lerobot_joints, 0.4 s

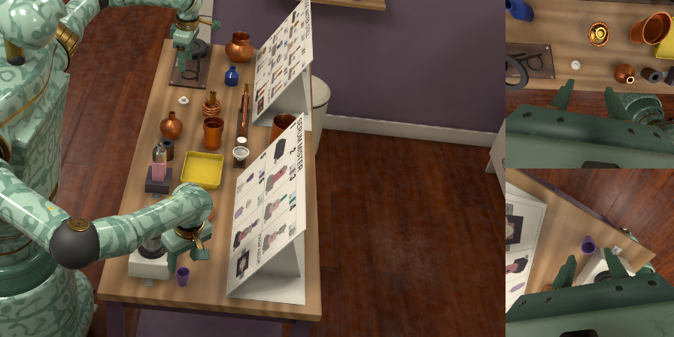R joints 105 34 -105 93 -110 89 -107, 529 -160 844, -6 6 -100, -68 -74 0, 52. L joints -24 84 48 110 135 -128 -124, 386 507 951, 0 0 -100, -9 -100 0, 56. Torso joints 240. Base. Camera 701 -1176 2066, -3 75 -66, 98 14 11
{"right_j1.pos": 104.6, "right_j2.pos": 34.4, "right_j3.pos": -105.3, "right_j4.pos": 93.1, "right_j5.pos": -110.1, "right_j6.pos": 89.4, "right_j7.pos": -106.8, "right_grip.pos": 47, "left_j1.pos": -24.1, "left_j2.pos": 84.1, "left_j3.pos": 48.0, "left_j4.pos": 109.7, "left_j5.pos": 134.8, "left_j6.pos": -128.0, "left_j7.pos": -123.8, "left_grip.pos": 51, "t1.pos": 239.9, "forward.pos": 0.0, "left.pos": 0.0, "turn_left.pos": 0.0}

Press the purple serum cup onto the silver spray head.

{"right_j1.pos": 103.9, "right_j2.pos": 34.3, "right_j3.pos": -105.3, "right_j4.pos": 92.4, "right_j5.pos": -110.6, "right_j6.pos": 88.6, "right_j7.pos": -106.0, "right_grip.pos": 47, "left_j1.pos": -24.1, "left_j2.pos": 84.2, "left_j3.pos": 47.9, "left_j4.pos": 109.7, "left_j5.pos": 134.8, "left_j6.pos": -127.9, "left_j7.pos": -123.8, "left_grip.pos": 51, "t1.pos": 240.0, "forward.pos": 0.1, "left.pos": 0.0, "turn_left.pos": 0.0}
